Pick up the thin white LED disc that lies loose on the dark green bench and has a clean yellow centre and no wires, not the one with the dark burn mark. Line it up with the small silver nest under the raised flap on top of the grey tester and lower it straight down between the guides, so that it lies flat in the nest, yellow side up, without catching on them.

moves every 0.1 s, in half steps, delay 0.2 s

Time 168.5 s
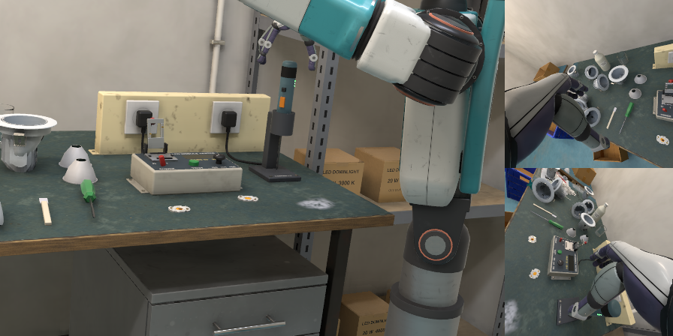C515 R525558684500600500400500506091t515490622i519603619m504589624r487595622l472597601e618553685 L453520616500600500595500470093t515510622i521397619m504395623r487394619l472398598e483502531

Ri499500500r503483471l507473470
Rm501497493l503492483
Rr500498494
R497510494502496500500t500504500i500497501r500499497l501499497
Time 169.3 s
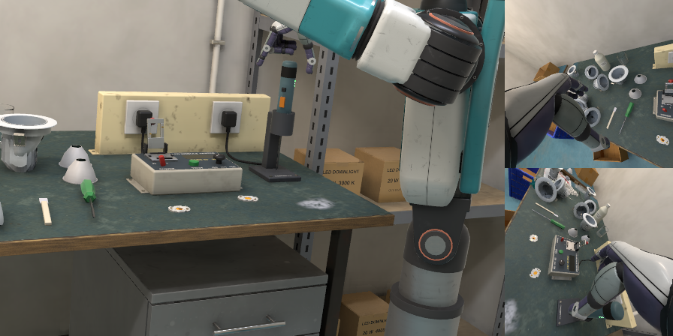C515 R524561682500600502400500503060t515494622i516601619m507537587r491531578l481532571e619554685 L453520616500600500595500470093t515510622i521397619m504395623r487394619l472398598e483502531

R481572458515476504500t500511489i499489491
R482572460515476504500t500510487i501489485
R482572462515476504500t501509488i502490486
R482572462515476506500i501497493
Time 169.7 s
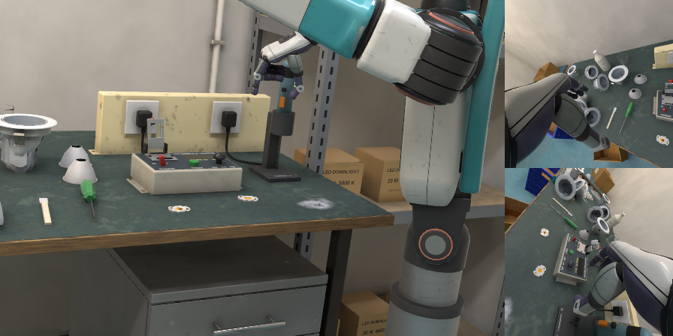C515 R520576674498599513401499486039t515508618i515587619m507537587r491531578l481532571e620557684 L453520616500600500595500470093t515510622i521397619m504395623r487394619l472398598e483502531

R484574464513476506500t501505496i501497496
R487576470513476508500t500506499i501495498m500499498r500500498l501500499
R488578474513478508500t500501499i500499499m500499500r500500499l501500500e503516493
R490580475513478508500t500501500i499500500r500500501
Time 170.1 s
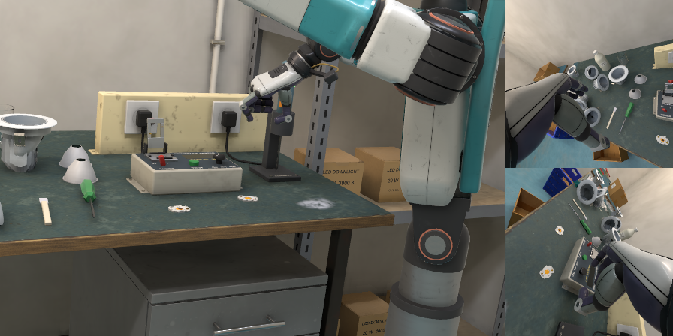C515 R515593667491597523405499468026t516517607i516579606m507537587r491531578l481532571e620558683 L453520616500600500595500470093t515510622i521397619m504395623r487394619l472398598e483502531

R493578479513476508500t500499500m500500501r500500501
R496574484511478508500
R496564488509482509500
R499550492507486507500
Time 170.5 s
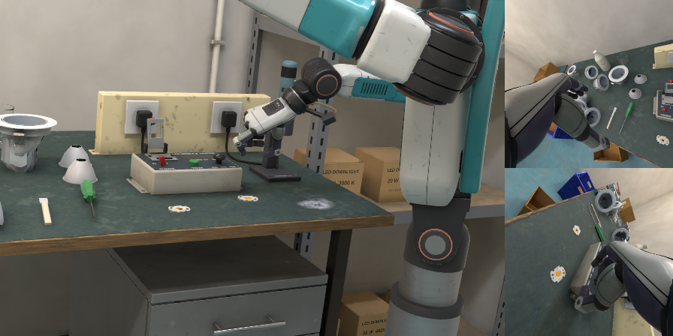C515 R513610662481593531413498452022t516519606i516577605m507536587r491531578l482532570e621563681 L453520616500600500595500470093t515510622i521397619m504395623r487394619l472398598e483502531

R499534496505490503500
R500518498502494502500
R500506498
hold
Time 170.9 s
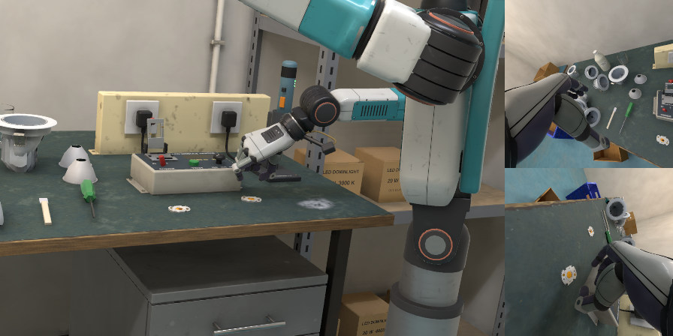C515 R512622660473590534419498442023t516519606i516577605m507536587r491531579l482532571e621567679 L453520616500600500595500470093t515510622i521397619m504395623r487394619l472398598e483502531

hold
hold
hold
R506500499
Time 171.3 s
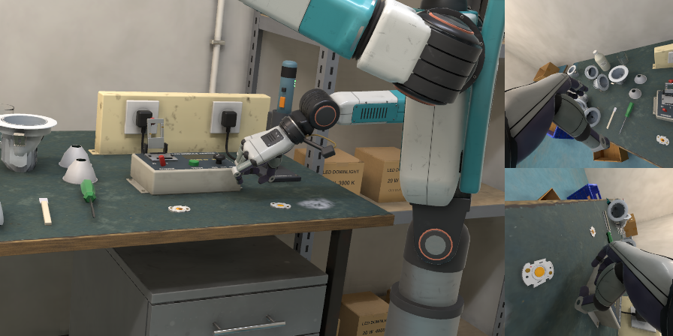C515 R512623660472590534419497441023t516519606i516577605m507536587r491531579l482532571e621568678 L453520616500600500595500470093t515510622i521397619m504395623r487394619l472398598e483502531

R538500486500504500500
R571502473500508500500e570500467
R576502470500510502500e578508454
R565500478502510502500
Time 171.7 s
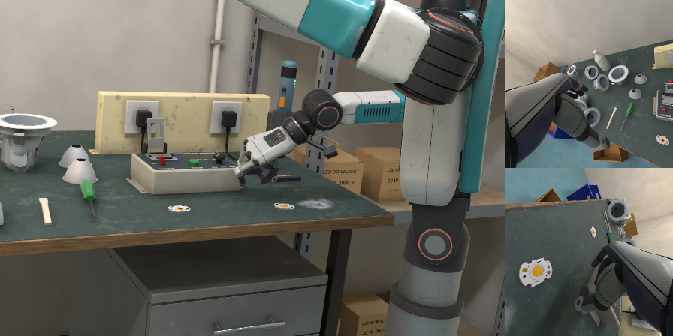C515 R515623659473590534419497442023t516519606i516577605m507536587r491531579l482532571e625567678 L453520616500600500595500470093t515510622i521397619m504395623r487394619l472398598e483502531

R539500488
R514500496
R502500498
hold
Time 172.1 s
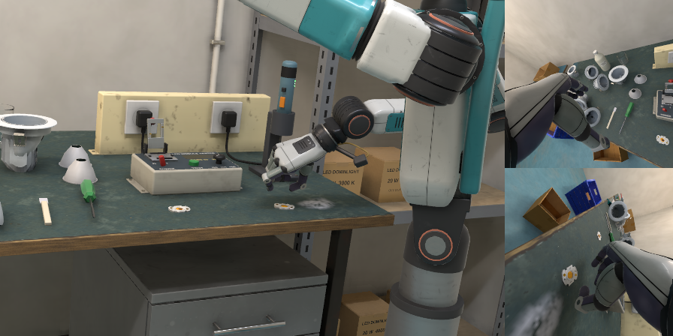C515 R529623654474590536415497447023t516519606i516577605m507536587r491531579l482532571e639568669 L453520616500600500595500470093t515510622i521397619m504395623r487394619l472398598e483503531

hold
hold
hold
R508510497500500498500
R515522494
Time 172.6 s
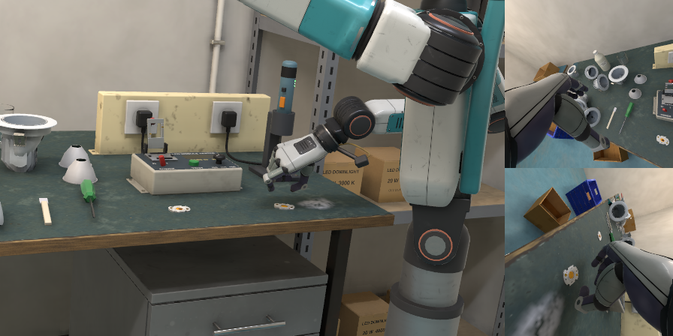C515 R529623654474590536415497447023t516519606i516577605m507536587r491531579l482532571e639568669 L453520616500600500595500470093t515510622i521397619m504395623r487394619l472398598e483503531

R516528496500502500500
R510526496
R504520497
R502516500
